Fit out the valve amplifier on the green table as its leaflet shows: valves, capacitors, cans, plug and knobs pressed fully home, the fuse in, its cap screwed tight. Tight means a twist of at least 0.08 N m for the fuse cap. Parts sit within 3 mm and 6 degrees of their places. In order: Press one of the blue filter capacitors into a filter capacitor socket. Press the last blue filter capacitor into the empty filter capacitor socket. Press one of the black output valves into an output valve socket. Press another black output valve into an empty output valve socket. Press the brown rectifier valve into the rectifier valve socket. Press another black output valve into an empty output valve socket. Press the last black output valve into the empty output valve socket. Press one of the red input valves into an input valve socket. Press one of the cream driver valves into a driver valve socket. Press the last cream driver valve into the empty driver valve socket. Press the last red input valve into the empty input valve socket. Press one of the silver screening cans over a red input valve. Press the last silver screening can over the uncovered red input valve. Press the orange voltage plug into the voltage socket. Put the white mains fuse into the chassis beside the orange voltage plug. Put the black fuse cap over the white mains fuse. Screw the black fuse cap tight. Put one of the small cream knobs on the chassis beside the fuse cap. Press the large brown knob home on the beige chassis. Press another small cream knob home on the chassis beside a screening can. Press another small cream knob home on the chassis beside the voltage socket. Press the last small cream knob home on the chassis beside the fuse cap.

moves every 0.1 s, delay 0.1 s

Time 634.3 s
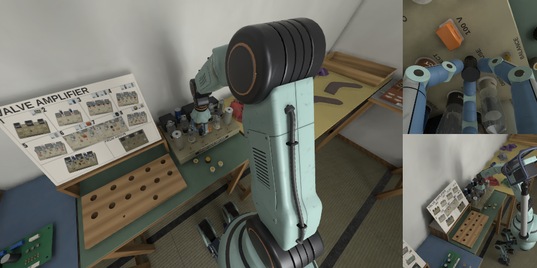C550 R498634370499600500455500411022t500482647i517510647m483509648e525522303

R500500500500535500500t500503498i493496496m508496496
R500500500500543500500t500506496i488494494m512492494
R500500500500545500500t500508495i487493493m513491493
R500500500500544500500t500508496i487494494
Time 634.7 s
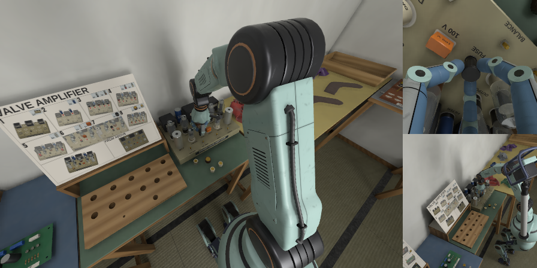C550 R498634370500600500421500439020t500483646i517509647m484510647e525523303

R500499500500542500500m511493494
R500499501500526500500
Ri486496494m510492494
hold
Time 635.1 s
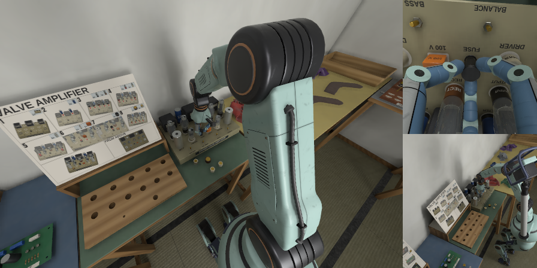C550 R498634370500600500401500489019t500483646i518507647m486510647e525523304

hold
Ri485498494m509490495
Rt500506498i489497496m507493497
Rt500502499i496499499m502497499
R500499500500497500500t500499500i501500500m499501500
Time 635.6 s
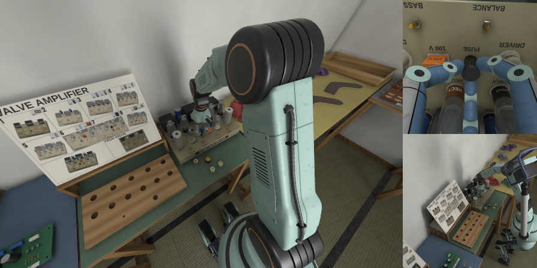C550 R498634370500600500401500490020t500483646i518507647m486510647e525523304

R500500500500482500500t500497500i503502500m497502500
R500500500500465500500t500496499i503502499m496502499
R500500500500457500500
R500500500500456500500t500498500i502501500
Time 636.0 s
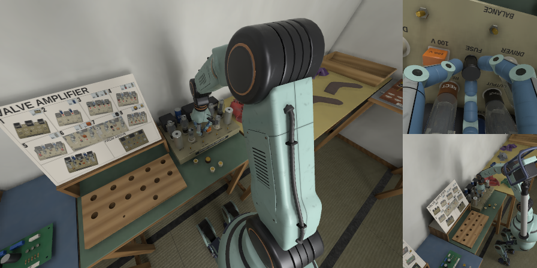C550 R498634370500600500407500464025t500480646i520509647m483511647e525523304

R500500500500455500500i500501500m498501500
R500500500500459500500t500499501i499502500m498500500
R500500499500474500500
Rt500499500
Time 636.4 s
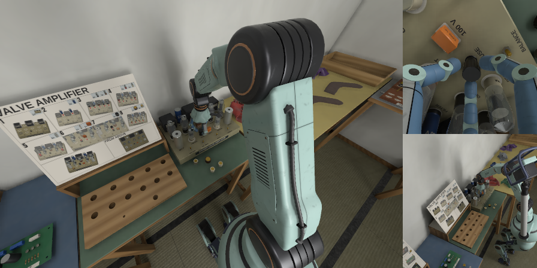C550 R498634370500600500448500415030t500478646i521510647m481512646e525523304

R500500500t500499500
hold
Rt500504500i496498500m503498500
hold
Rt500505500i496498500m503498500
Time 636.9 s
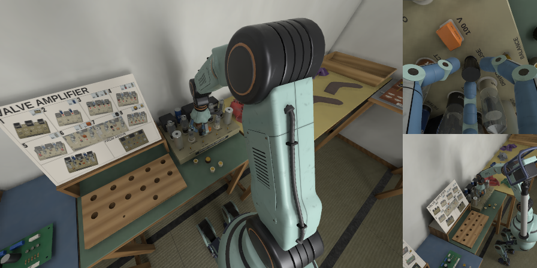C550 R498634370500600500455500411030t500477646i520511646m480512646e525523303

Rt500504500i496498500m503498500
R500500500500504500500t500504500i499500500m504498500
R500500500500519500500t500501500m500499500
R500500500500535500500t500504498i493496497m505496497
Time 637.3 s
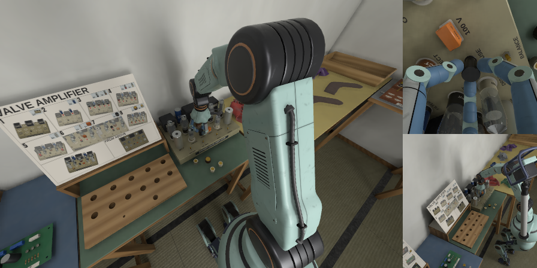C550 R498634370500600500453500412022t500482647i517510647m483510647e525523303

R500501500500543500500t500508496i486493493m511493494
R500500500500545500500t500511494i482491491m514491492
R500500500500544500500i483494491
R500500500500541500500i482496491m511490493
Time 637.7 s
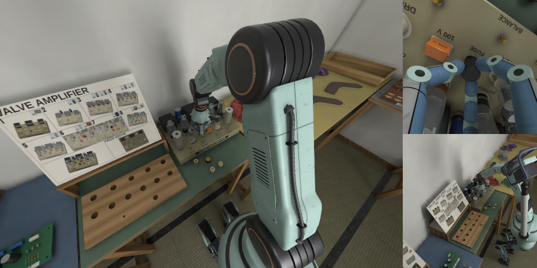C550 R498634370500600500412500453019t500484646i518506646m486511646e525523304

R500499500500527500500i481498492m509489494
R499499500i481499492m509487494
Ri480501492
R500500500m508486493
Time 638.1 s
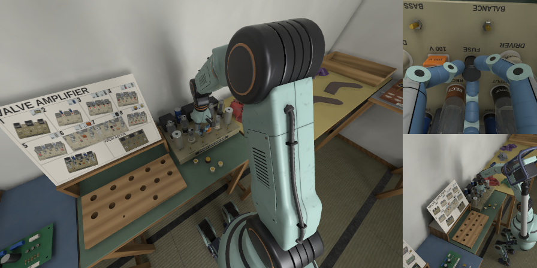C550 R498634370500600500400500490019t500484646i518504646m487512645e525523304

hold
Ri480502492m508485493
hold
Ri479503492m508485493
Rt500507497i485498494m506489495
Rt500502499i495501499m502496499
Rt500499500i501500500m500501500
Rt500497500i503502500m498502500
Rt500495500i504503500m496503500
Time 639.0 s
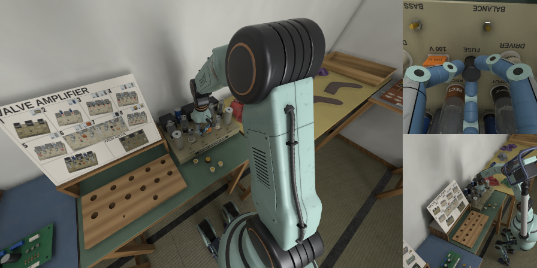C550 R498634370500600500401500490021t500483646i519504646m485511646e525523304

Rt500488500i508509500m489505500
Ri507509500m491503501
Rt500492501i504507500
hold
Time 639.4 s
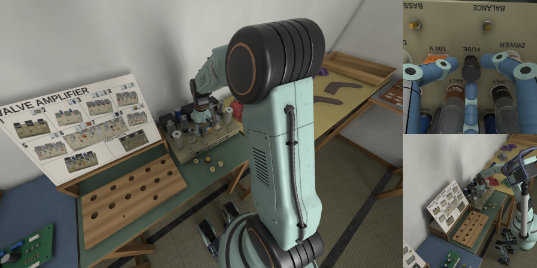C550 R498634370500600500400500490039t500473646i525511646m477515646e525523304

Rm498500500
R500499500
R500498500
R500496500i500501500
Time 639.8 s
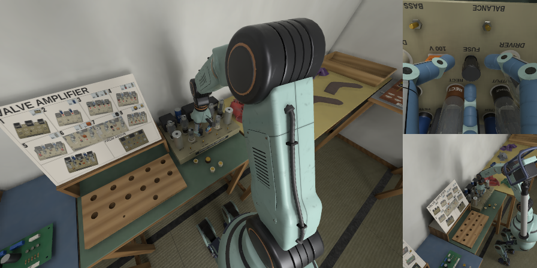C550 R498634370500600500400500490044t500470647i526514646m474516647e525523303

R500490500
R500483500
R500473500
R500464499
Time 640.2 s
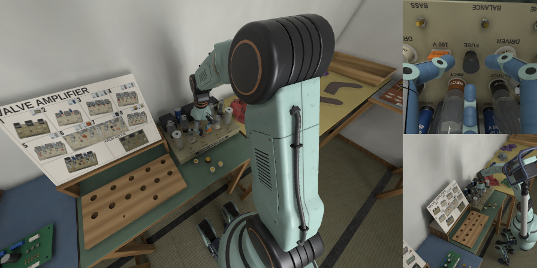C550 R498629370500600500400500490045t500470647i526515646m474516646e526521302

R499465492500502500500
R498472485500505500500
R497484480500510500500
R496496479500514500500
